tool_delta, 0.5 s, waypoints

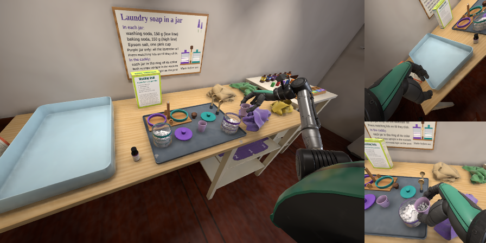R 350 350 562, -54 83 -9, -16 0 99, 37, tips 14 19 124, 23 71 126, 6 70 125, -10 43 56, -22 42 51. L -491 213 75, 1 100 0, 15 0 -99, 33, tips 15 -23 124, 24 -70 125, 7 -70 126, -10 -40 66, -21 -39 60. Base. Head -24 33. Camera 505, 3 64 77, 100 -5 0

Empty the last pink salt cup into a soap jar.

R501499504500466500485t501512498i499494499m500493498r500500500l501499501 L500500500500500500499t500500500i500501500r500500500l500500500 B500500500 E501500
